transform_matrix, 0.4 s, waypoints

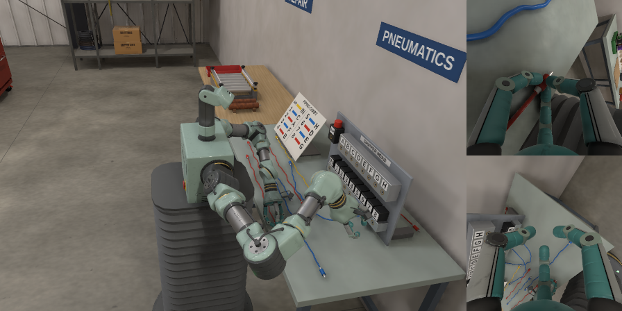R 455 -429 328, 62 1 -79, -79 0 -62, 32, tips 0 -24 147, 21 12 146, -21 12 147. L 335 -50 14, -1 -77 -64, -1 -64 77, 10, tips 0 11 142, 13 -4 144, -14 -4 144. Base. Camera -142 -1183 1112, 19 83 -52, 98 -20 4
right matrix: 0.006 -0.788 0.615 0.455 -1.000 -0.002 0.008 -0.429 -0.005 -0.615 -0.788 0.328; gripper: 0.032; thumb: 0.000 -0.024 0.147; index: 0.021 0.012 0.146; middle: -0.021 0.012 0.147
left matrix: 1.000 -0.013 -0.013 0.335 -0.018 -0.641 -0.768 -0.050 0.002 0.768 -0.641 0.014; gripper: 0.010; thumb: 0.000 0.011 0.142; index: 0.013 -0.004 0.144; middle: -0.014 -0.004 0.144
base: 0.000 0.000 0.000

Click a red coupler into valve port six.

left matrix: 1.000 -0.012 -0.012 0.335 -0.018 -0.640 -0.768 -0.050 0.002 0.768 -0.641 0.022; gripper: 0.000; thumb: 0.000 0.008 0.141; index: -0.001 0.001 0.136; middle: 0.000 0.000 0.136
